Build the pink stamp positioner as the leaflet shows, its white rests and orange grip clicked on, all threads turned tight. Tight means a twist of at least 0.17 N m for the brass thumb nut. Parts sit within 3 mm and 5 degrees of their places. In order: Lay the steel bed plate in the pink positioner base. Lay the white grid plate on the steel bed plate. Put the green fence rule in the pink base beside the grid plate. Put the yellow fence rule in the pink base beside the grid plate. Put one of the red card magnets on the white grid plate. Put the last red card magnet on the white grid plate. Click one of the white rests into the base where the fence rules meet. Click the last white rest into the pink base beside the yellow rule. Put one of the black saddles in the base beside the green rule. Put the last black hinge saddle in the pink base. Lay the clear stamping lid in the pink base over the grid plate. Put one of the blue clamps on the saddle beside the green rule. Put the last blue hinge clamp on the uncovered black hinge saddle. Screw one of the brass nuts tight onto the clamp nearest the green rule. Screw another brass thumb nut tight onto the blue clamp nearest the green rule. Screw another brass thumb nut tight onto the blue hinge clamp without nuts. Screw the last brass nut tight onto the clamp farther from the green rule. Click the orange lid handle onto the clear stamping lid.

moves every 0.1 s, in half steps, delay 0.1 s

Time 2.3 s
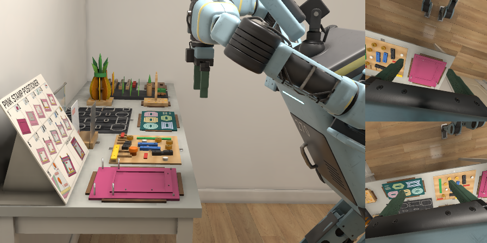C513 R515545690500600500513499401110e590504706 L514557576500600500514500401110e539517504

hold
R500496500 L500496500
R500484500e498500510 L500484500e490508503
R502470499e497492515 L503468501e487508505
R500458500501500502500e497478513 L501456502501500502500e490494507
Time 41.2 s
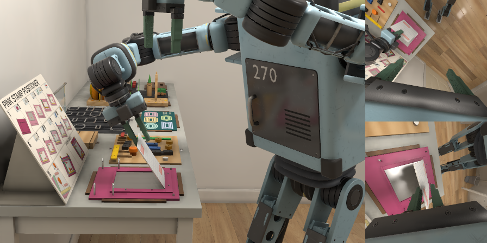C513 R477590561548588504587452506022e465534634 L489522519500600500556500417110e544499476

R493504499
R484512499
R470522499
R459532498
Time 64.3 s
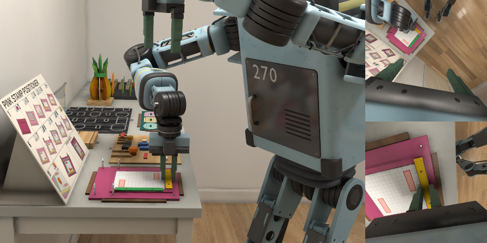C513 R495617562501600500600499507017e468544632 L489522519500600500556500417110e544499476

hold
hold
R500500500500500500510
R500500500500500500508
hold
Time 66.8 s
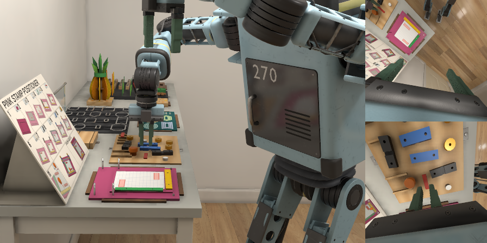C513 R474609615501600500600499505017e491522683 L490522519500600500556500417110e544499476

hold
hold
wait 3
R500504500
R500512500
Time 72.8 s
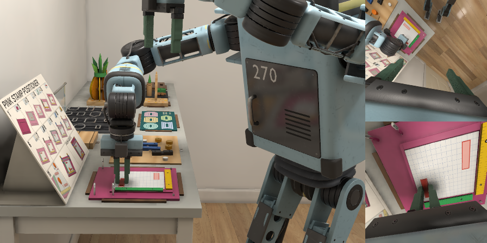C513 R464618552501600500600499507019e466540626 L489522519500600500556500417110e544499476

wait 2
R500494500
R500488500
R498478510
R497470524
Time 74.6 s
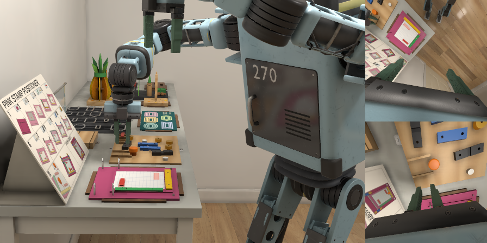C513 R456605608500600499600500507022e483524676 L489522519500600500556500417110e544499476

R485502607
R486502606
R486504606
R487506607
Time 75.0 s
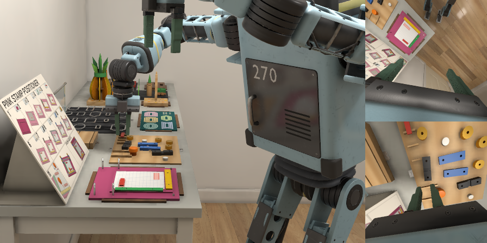C513 R452605632500600499600500507022e496518687 L489522519500600500556500417110e544499476

R485510608
R485512604e532492519
R487518590e525498514
R489520571
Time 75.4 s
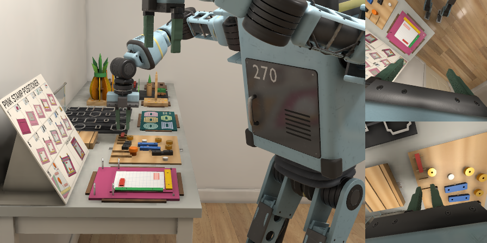C513 R449607655500600499600500507022e505514693 L490522519500600500556500417110e545499476

R494522550
R495514525
R499512512
R499508503
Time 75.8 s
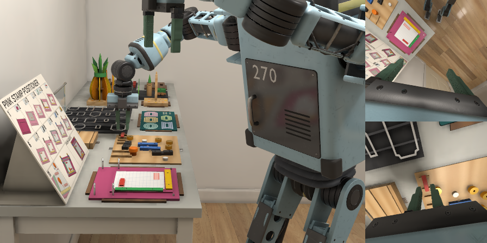C513 R447611666500600499600500507022e506514694 L489522519499600500556500417110e544499476

hold
hold
hold
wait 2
R500504500
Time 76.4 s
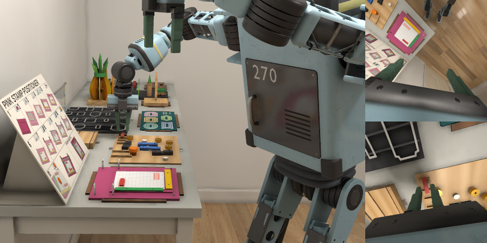C513 R447612667500600499600500507022e506514694 L490522519500600500556500417110e544499476

R500510500
R500516500502502499500
R498520501
R498516501
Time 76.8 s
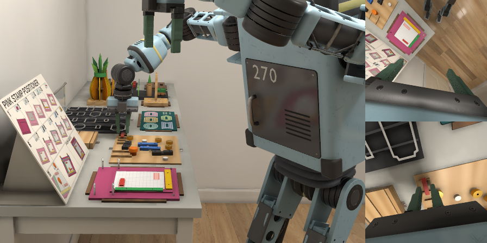C513 R447615667500600500600500506022e505515693 L490522519500600500556500417110e544499476

R500510500
hold
hold
R500500500500500500495
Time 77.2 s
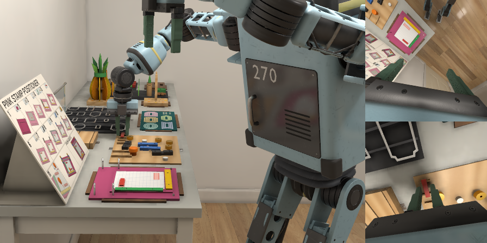C513 R447617667500600500600500506022e503516692 L490522519500600500556500417110e544499476

hold
R500500500500500500495
hold
R500500500500500500497
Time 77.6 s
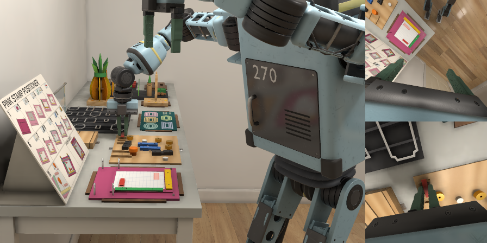C513 R447617667500600500600500506011e503516692 L490522519500600500556500417110e544499476

hold
R500500500500500500497
R500496500
R500490500500500500497
R502480495
R505474484
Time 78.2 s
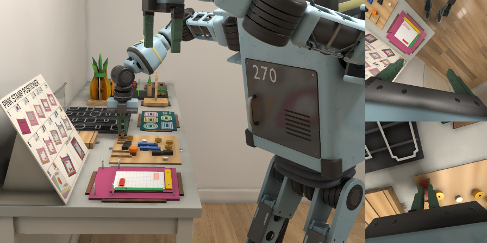C513 R447615667500600500600499506011e504515693 L489522519500600500556500417110e544499476

R513472464
R521474449
R529480429
R534488413
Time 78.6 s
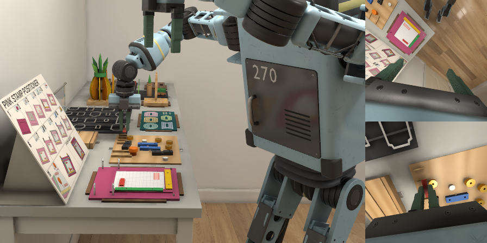C513 R451610658500600500600500506011e506514694 L490522519500600500556500417110e544499476

R535494406
R536496403
R537498405
R537500405
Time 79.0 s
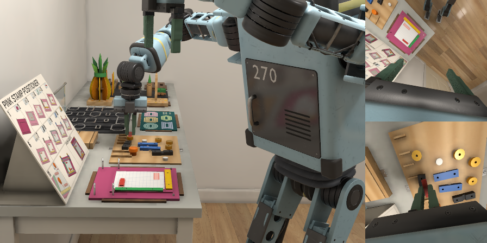C513 R459608637500600501600500506011e501516691 L489522519500600500556500417110e544499476

R536500403
R536502403
R537502405
R537502405e446524447
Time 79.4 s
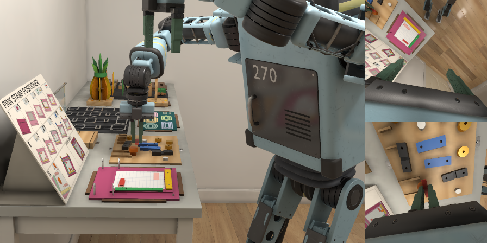C513 R467608617500600501600499506011e492521684 L489522519500600500556500417110e544499476

R537504405
R534502404
R537506405499500498500
R535506406
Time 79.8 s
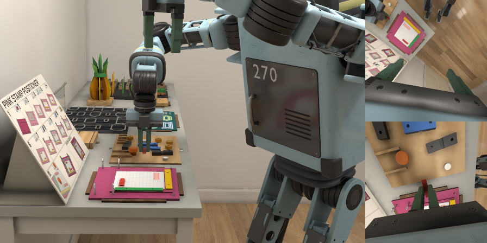C513 R475609596501600501600499506011e480528670 L489522519500600500556500417110e545499476

R536508408e457530410
R535510410e463526409
R528512423
R523516439
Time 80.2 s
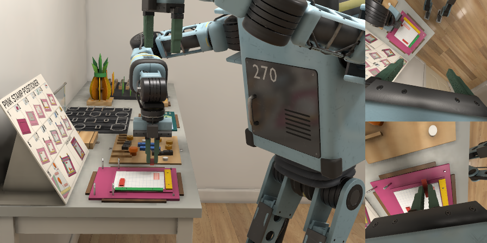C513 R483611576501600500600499506011e470534651 L490522519500600500556500417110e545499476

R517518462
R510516479
R504512491
R501508497
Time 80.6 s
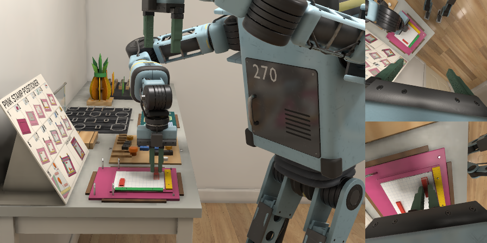C513 R486615568501600500600499506011e468539641 L489522519500600500556500417110e545499476

hold
hold
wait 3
R498502501
R500506500
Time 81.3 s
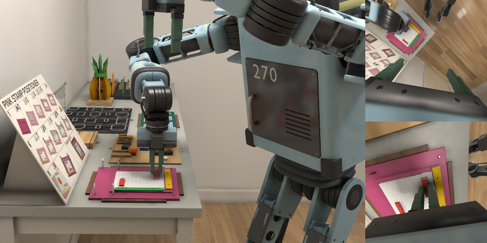C513 R486615568501600500600499506011e468540640 L490522519500600500556500417110e545499476

R501508502499498503500
R501508502
R500508500
hold
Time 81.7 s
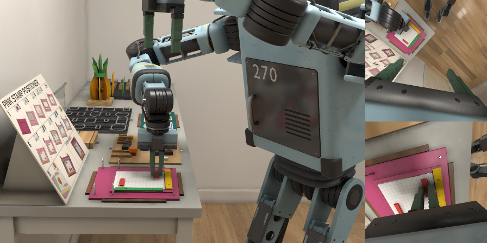C513 R486617568500600500600500507011e468540641 L490522519500600500556500417110e545499476

hold
R502500499
hold
hold
R500500500500500500508
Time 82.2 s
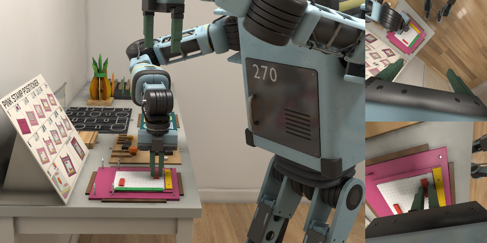C513 R486617568500600500600500507011e468541640 L490522519500600500556500417110e545499476

hold
hold
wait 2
R500496500
R499490503
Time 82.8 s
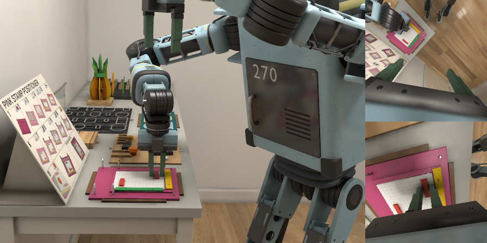C513 R486617568500600500600500507019e468541640 L490522519500600500556500417110e545499476

R500482509
R502476521
R503474541
R507478562502500499509
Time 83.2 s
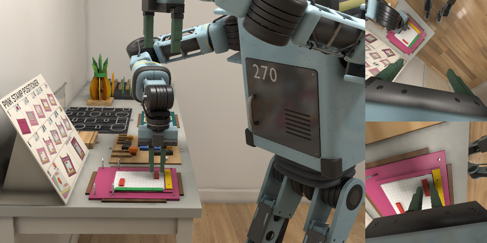C513 R486614570500600500600500507019e469539643 L489522519500600500556500417110e545499476

R509486580
R511494593
R512500599
R510504596
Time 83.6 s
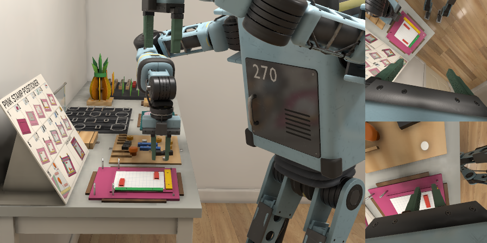C513 R488610587500600500600500507028e474534660 L489522519500600500556500417110e545499476

R510508582500502500500
R508512563
R504512543
R501512524
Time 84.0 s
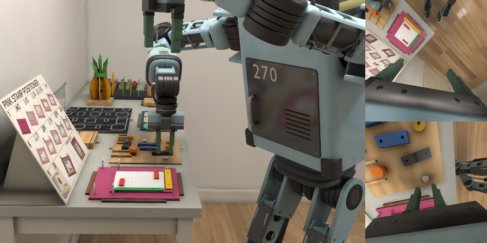C513 R490612605500600500600500506028e484528676 L490522519500600500556500417110e545499476

R501508511
R501506502
hold
hold
